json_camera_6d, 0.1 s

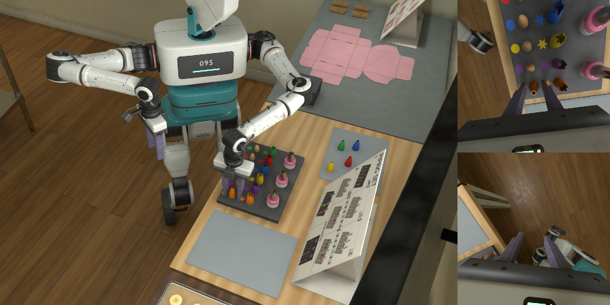R -248 -9 1473, -2 70 71, -53 -61 58, 57. L 14 144 1530, -1 71 71, 92 29 -27, 42. Base. Camera 1223, 2 -70 -71
{"right": {"position": [-0.248, -0.009, 1.473], "rotation": [-0.845, 0.368, -0.388, -0.534, -0.612, 0.583], "gripper": 0.057}, "left": {"position": [0.014, 0.144, 1.530], "rotation": [0.390, -0.649, 0.653, 0.920, 0.286, -0.266], "gripper": 0.042}, "base": [0.000, 0.000, 0.000]}

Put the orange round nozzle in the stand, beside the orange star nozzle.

{"right": {"position": [-0.248, -0.009, 1.473], "rotation": [-0.845, 0.368, -0.388, -0.534, -0.612, 0.583], "gripper": 0.057}, "left": {"position": [0.014, 0.144, 1.530], "rotation": [0.390, -0.649, 0.653, 0.921, 0.287, -0.265], "gripper": 0.042}, "base": [0.000, 0.000, 0.000]}
